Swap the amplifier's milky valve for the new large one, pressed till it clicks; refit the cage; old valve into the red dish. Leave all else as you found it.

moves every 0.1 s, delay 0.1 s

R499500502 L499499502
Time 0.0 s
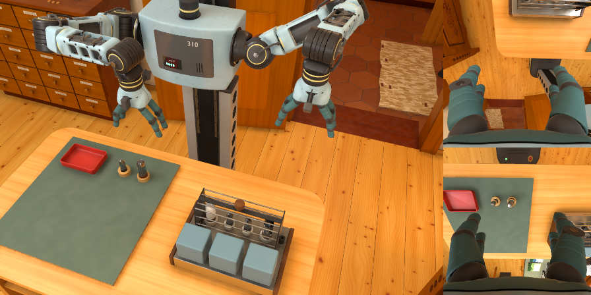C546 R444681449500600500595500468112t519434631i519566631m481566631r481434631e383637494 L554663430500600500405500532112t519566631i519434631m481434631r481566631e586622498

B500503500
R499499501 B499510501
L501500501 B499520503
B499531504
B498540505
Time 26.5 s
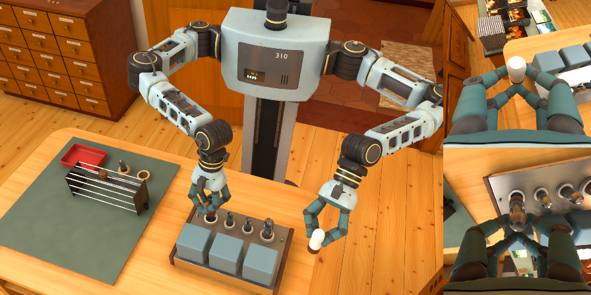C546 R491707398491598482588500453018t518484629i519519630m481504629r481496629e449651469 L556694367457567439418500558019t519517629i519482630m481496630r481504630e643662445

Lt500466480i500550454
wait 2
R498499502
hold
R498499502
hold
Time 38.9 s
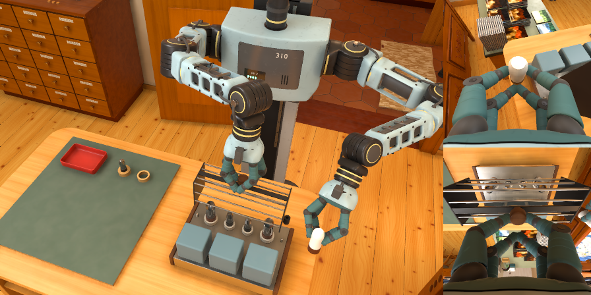C546 R511675390493598480594500466017t518485629i519518631m481504630r481496630e473637464 L556694367457567439418500558019t519518630i519483629m481496630r481504630e643661445

R496520503499498498500
R496528503499497498500
R497533503499498498500
R498536503 Lt499463476i501547460
R499534502e493514498 Li501547460
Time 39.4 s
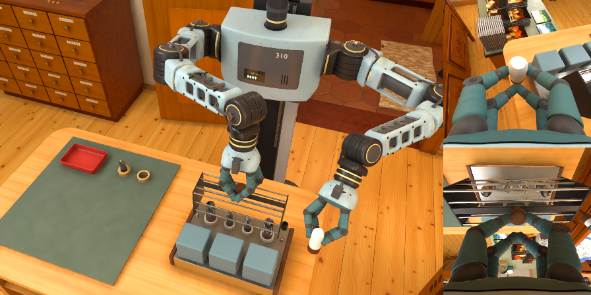C546 R510686390496598479595497469017t518485629i519518631m481504630r481496630e467643463 L556694367457567439418500558019t519518630i519483629m481496630r481504630e643661445

R499529502e495511499 Li501547460
R499520502 Li501547460
Li501547460
Li501547460
R499500503 Li501547460
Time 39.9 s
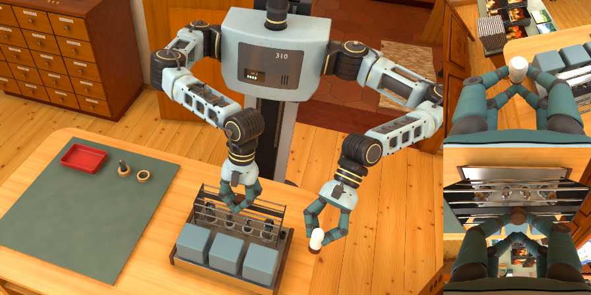C546 R510694390496598479595497469017t518485629i519518631m481504630r481496630e465646463 L556694367457567439418500558019t518518630i519483629m481496630r481504630e643662445

Li501547460
Li501547460
Li501547460
R499499501500501499500
R498500501501502498500
R498501502
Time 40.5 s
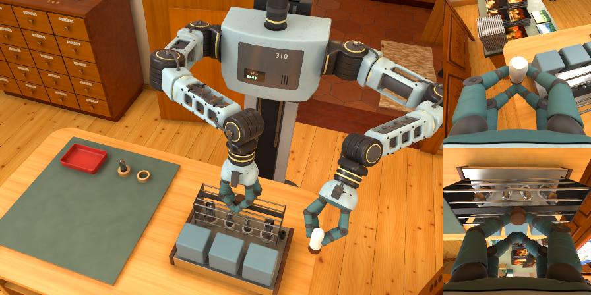C546 R510695390496598479595497468017t518485629i519518631m481504630r481496630e465646463 L556694367457567439418500558019t518518630i519483629m481496630r481504630e643662445

R498501502
R499503502
R499504502
R500505502
R499506502t500533480i500450454
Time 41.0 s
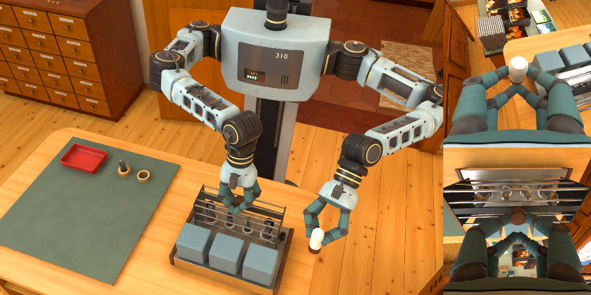C546 R510696391497598480594496467017t518485629i519518631m481504630r481496630e465647463 L556694367457567439418500558019t518518630i519483629m481496630r481504630e643662445

R499506502
R499506502
R499506502
R499506502
R499504502
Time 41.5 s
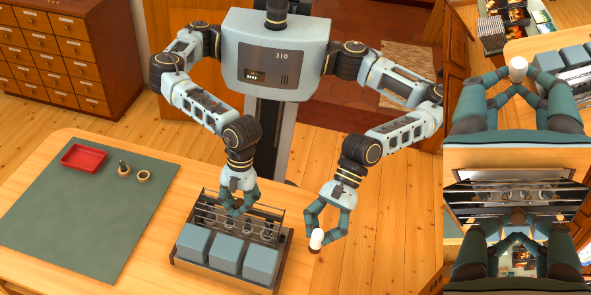C546 R510700391497598480594496467017t518485629i519518630m481504630r481496630e464648463 L556694367457567439418500558019t518518630i519483629m481496630r481504630e643662445

hold
Li501547461
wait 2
R500502502t500521490i500463477m500466474r500534474
R500503502t500504499i500493498m500493497r500507497
Rt500498500i500502500m500502500r500498500
Rt500497500i500504500m500504500r500496500
Rt500492500i500507500m500511499r500489499
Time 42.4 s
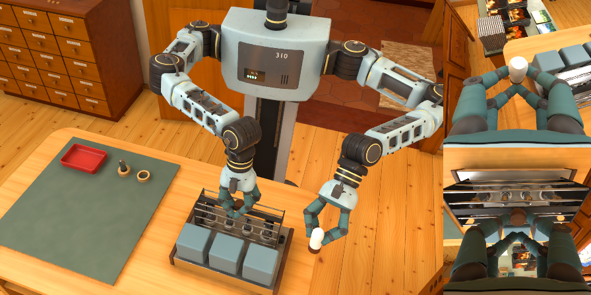C546 R510701391497598480594496467023t518482630i519521631m481507631r481493631e464649463 L556694368457567439418500558019t518518630i519483629m481496630r481504630e643662445

R499499501t500477501i500521500m500527500r500473500 L498498502501499500500
R499488501t501466500i500531500m500538500r500462500 L492492507504496501500
R497476503t501476501i500523500m500532500r500468500 L483484512509491502500e485490488
R489466510499501500500t500490500i500511499 L471475519514484503500e472483479
R478462518500502501500 L461469525519479504500
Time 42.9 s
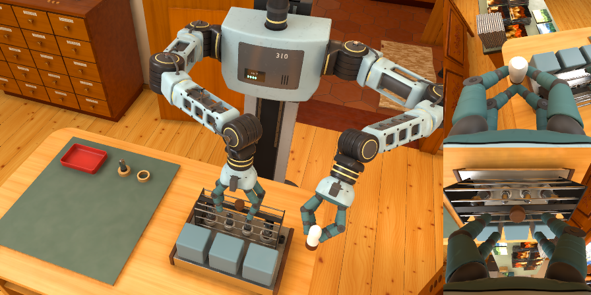C546 R510695391497598480594496467081t519451631i519548631m481544631r481456631e464647463 L552691370461571441414494550019t518518630i519483629m481496630r481504630e639659442

R464470529500504501500t500501500r500496500 L454467529523475504500
R453480538500505501500m500502500r500498500e451487526 L451469532525473504500
R445489545501506501500e444491533 L450474533526472504500
R442493548501507501500 L449480533526472505500
R442494549501507500500 L450487533526472505500
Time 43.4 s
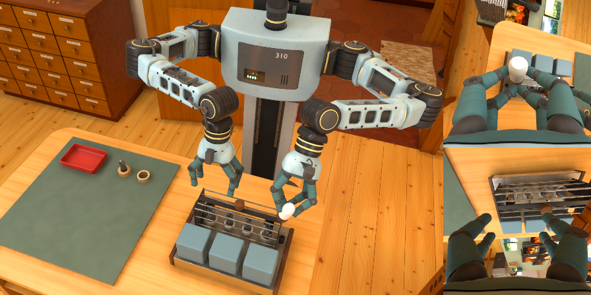C546 R492687405495598479592497461080t519452631i519548631m481548631r481452631e445642474 L534680382475587457403478511019t518518630i519483629m481496630r481504630e618650432

R442495549501507501500 L450493533526472505500
R442496548501506501500 L451500532526471505500
R442496548502506501500e459505550 L451507532526471505500
R442496548502507501500 L452513532526472505500
R443495548502507501500 L452517532526472505500
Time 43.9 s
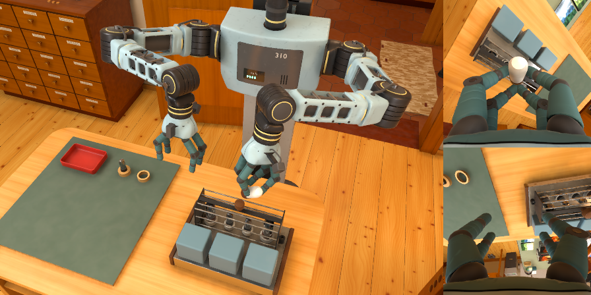C546 R469685424492598480588497453080t519452631i519548631m481548631r481452631e426644494 L514681395481597482410476464019t518518630i519483629m481496630r481504630e595648429

R443495549501507501500 L453519531526472506500
R443495548501507501500 L453520531525472506500t501463475
R445496547501506501500 L455520530525473505500
R449496544502506501500 L458518529523474505500
R457496537502505501500 L465515524520478504500
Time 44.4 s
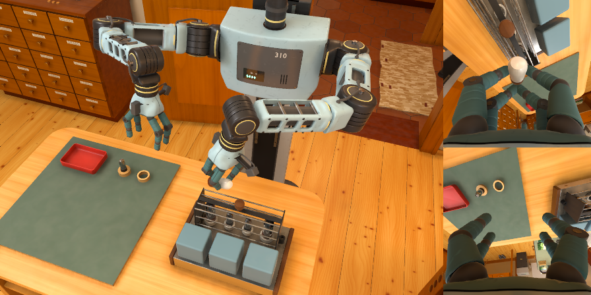C546 R446683442490598481584498446080t519452631i519548631m481548631r481452631e416650517 L495689408477597509432491427019t520518630i519483630m481496630r481504630e578653431

R468497528502504501500 L474512519515483504500
R481498518 L485507511509490503500
hold
R498499504500501501500 L499501502502498501500
hold
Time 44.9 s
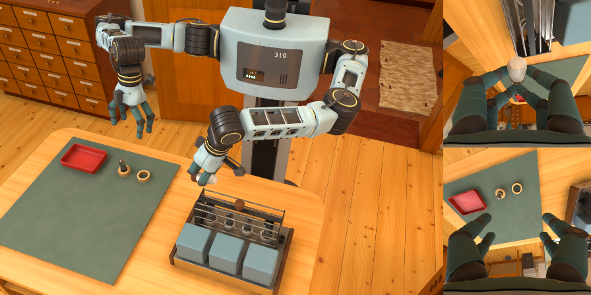C546 R437683450489598483582499443080t519452631i519548631m481548631r481452631e415653526 L488692413471594519444499417019t520517630i519483630m481496630r481504630e573656432

hold
hold
B500498499
B500492496
B499483492
L499499502 B498473488
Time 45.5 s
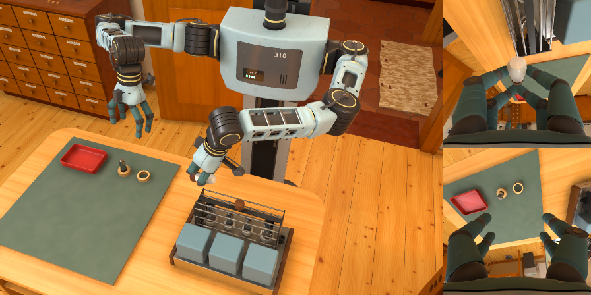C546 R435683451488598483581500442080t519452631i519548631m481548631r481452631e412653529 L485692414471594519444500417019t520517630i519483630m481496630r481504630e568656433

B498465484
B497458480
B497452477
B496447476
B496444474
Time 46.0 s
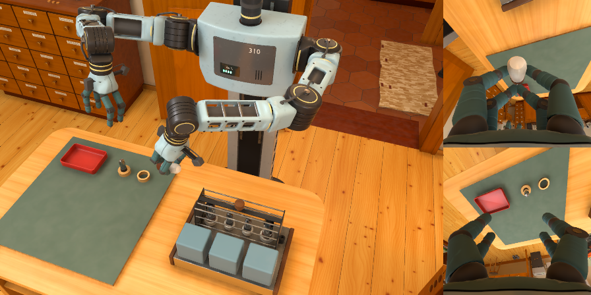C546 R409683467487598484577500436080t519452631i519548631m481548631r481452631e390653547 L456692426473594521438500421019t520517630i519483630m481496630r481504630e539656440

B496442473
Lt498464476i501548460 B496442473
Li501548460 B496443473
Li501548460 B496445474
L503499501500500500500t501464476i501548460 B497449476
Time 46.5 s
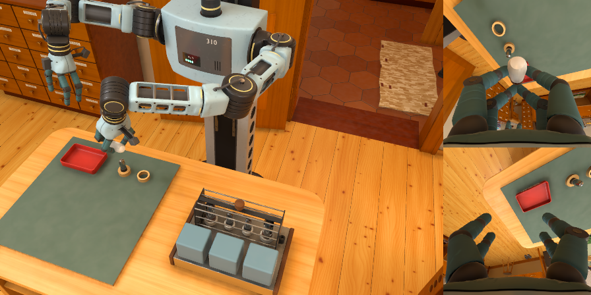C546 R373683492485598485570500429080t519452631i519548631m481548631r481452631e363653574 L416692447475594524430500428019t517517630i519483630m481496630r481504630e501656452

Li501548460 B497455479
B497461482
B498469485
B499477489
Lt499464476i501548460 B499486493
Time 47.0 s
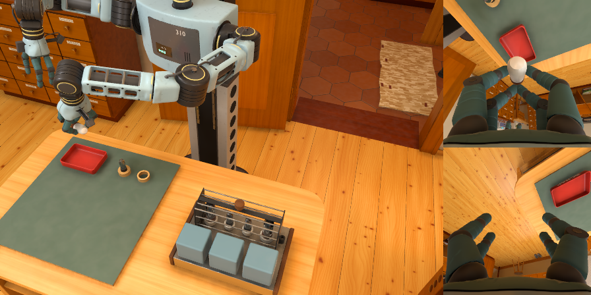C546 R351683512484598486565499424080t519452631i519548631m481548631r481452631e348653591 L391692464477594525426500433019t519517630i519482630m481496630r481504630e478656461

Li501548460
Li501548460
Li501548460
Li501548460
Li501548460
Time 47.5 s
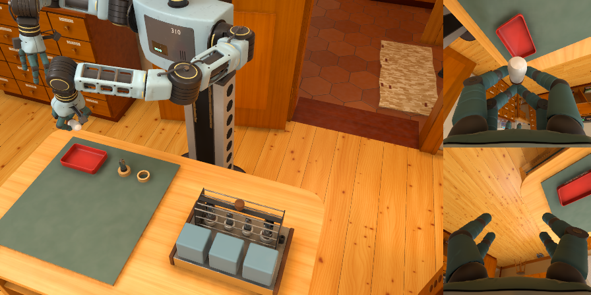C546 R350683513484598486564500423080t519452631i519548631m481548631r481452631e347653593 L389692465477594526425500434019t518517630i519482630m481496630r481504630e476656462

Li501548460
hold
hold
L503500500
L501507502501497502500
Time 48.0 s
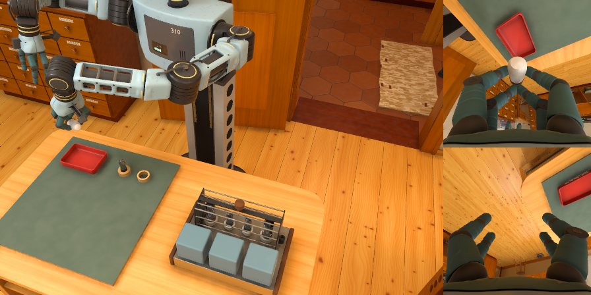C546 R349683514484598486564500423080t519452631i519548631m481548631r481452631e347653593 L388692465477594526425500434019t518517630i519482630m481496630r481504630e476656462

L499515503502493503500
L497527504504488506500
L497536504506484508500
L496543505507481509500
L496546506507480510500
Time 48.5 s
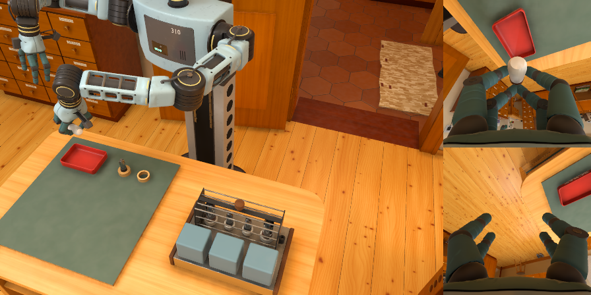C546 R349683514484598486564500423080t519452631i519548631m481548631r481452631e347653593 L387701466468591526435499424019t518517630i519482630m481496630r481504630e481664459

L495549506507480510500
L496551506506482509500
L497549504505487507500
L499546503
L500536502
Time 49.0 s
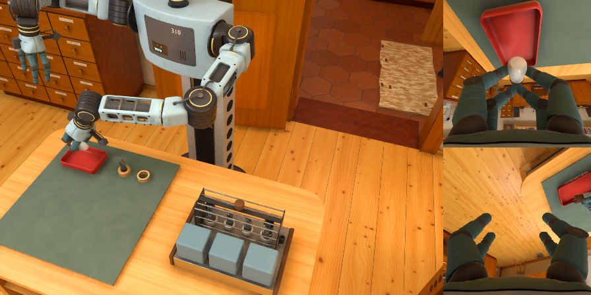C546 R349683514484598486564500423080t519452631i519548631m481548631r481452631e347653593 L384721468452584524455499411019t518517630i519482630m481496630r481504630e488676457

L502527501
L502520501500499501500
L502515500
L502510500
hold
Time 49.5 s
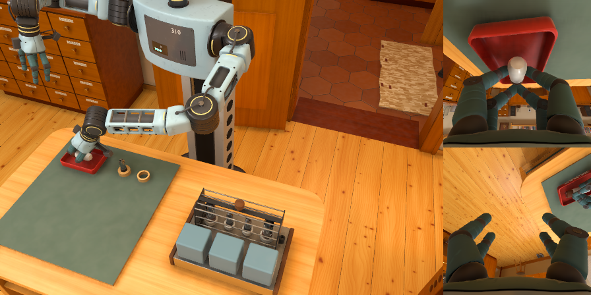C546 R349683514484598486564500423080t519452631i519548631m481548631r481452631e347653593 L384731468450583524456500410019t518517630i519482630m481496630r481504630e488680458

hold
hold
hold
L501503500t500480491i500530485m500527481r500472481
Lt500500499i500499500m500500501r500501500
L501504500t500502500i500498500m500498500r500502500
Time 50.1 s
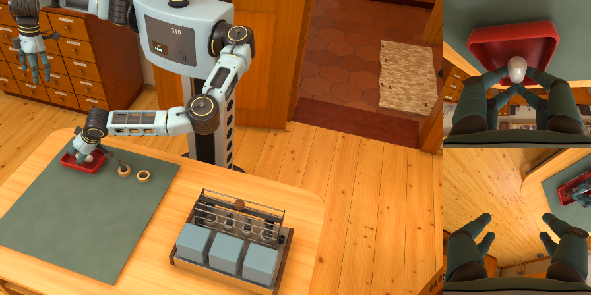C546 R349683514484598486564500423080t519452631i519548631m481548631r481452631e347653593 L384731468449583524457499410021t518518630i519481630m481495630r481506631e489681458

Lt500504500i500496500m500496500r500504500
Lt500511501i500490500m500483500r500514500
L501499501t501518501i500483500m500471500r500522500
L501490501t501511501i500489500m500469499r500520500
L502477500t501504500i500497500m500484500
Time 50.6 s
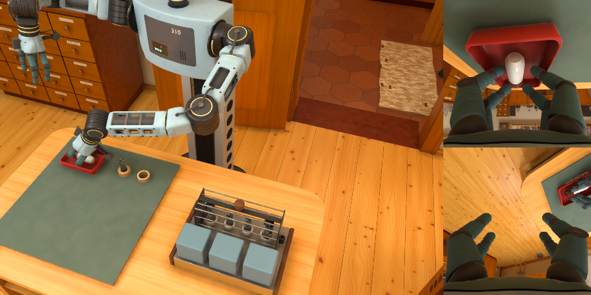C546 R349683514484598486564500423080t519452631i519548631m481548631r481452631e347653593 L384732468450583524457500410047t518532631i519469631m481472631r481525631e488681458

L505463499m500497500
L508451497t500498500m500503501r500503500
L511442496
L514438495
L516438494
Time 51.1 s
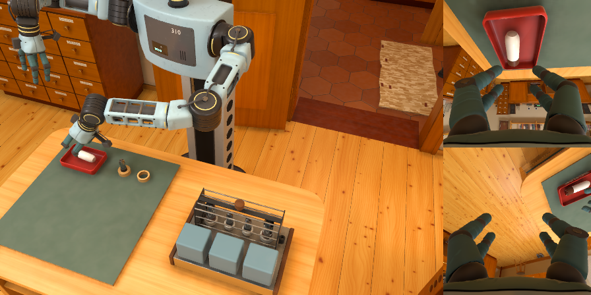C546 R349683514484598486564500423080t519452631i519548631m481548631r481452631e347653593 L387713467450583523457499410046t519531631i519469631m481468631r481531631e491672455

L516443494
L513452495
L510463496
L507477498
hold
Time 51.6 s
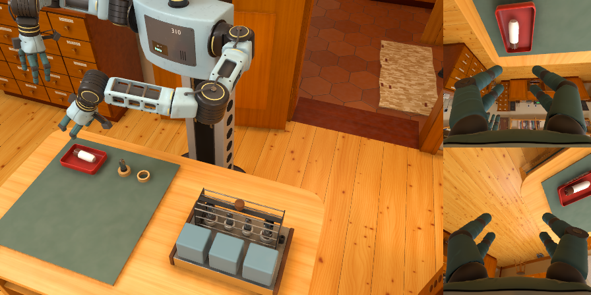C546 R349683514484598486564500423080t519452631i519548631m481548631r481452631e347653593 L391695465450583523457499410046t519531631i519469631m481468631r481531631e494665453

hold
hold
hold
hold
hold
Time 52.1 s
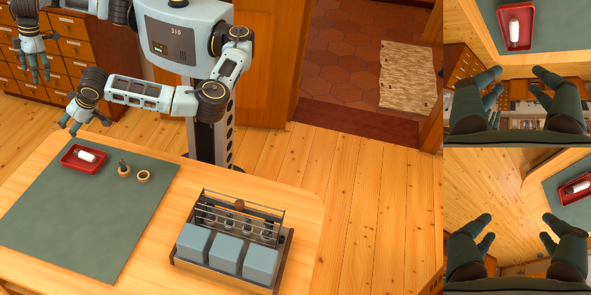C546 R349683514484598486564500423080t519452631i519548631m481548631r481452631e347653593 L391694465450583524457500410046t519531631i519469631m481468631r481531631e494664453

hold
hold
hold
hold
hold
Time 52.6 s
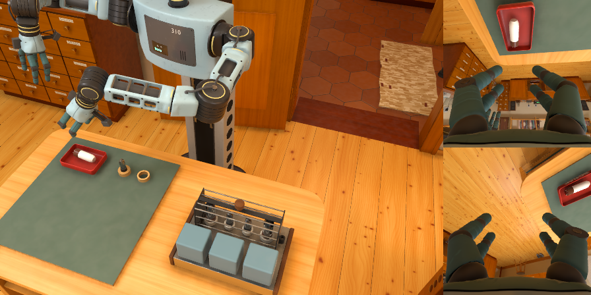C546 R349683514484598486564500423080t519452631i519548631m481548631r481452631e347653593 L391694465450583524457500410046t519531631i519469631m481468631r481531631e494664453

done
